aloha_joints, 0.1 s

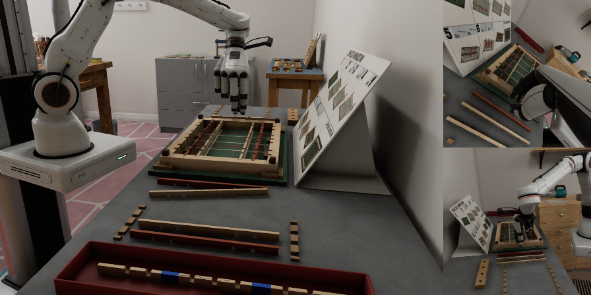R joints -54 28 84 -67 112 94, 480 358 59, 2 -2 -100, 33 -94 2, 11, tips 21 50 177, 34 83 178, 9 83 178, -14 57 94, -30 55 84. Torso joints 380. Camera 929 -645 314, -43 84 -34, 89 46 0
[-0.939, 0.482, 1.468, -1.175, 1.949, 1.644, 0.08, 0.021, 0.050, 0.177, 0.034, 0.083, 0.178, 0.009, 0.083, 0.178, -0.014, 0.057, 0.094, -0.030, 0.055, 0.084, 0.380]

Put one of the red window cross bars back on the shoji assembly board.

[-0.952, 0.563, 1.397, -1.157, 1.981, 1.681, 0.08, 0.022, 0.050, 0.177, 0.034, 0.083, 0.178, 0.009, 0.083, 0.178, -0.014, 0.057, 0.094, -0.030, 0.056, 0.084, 0.380]
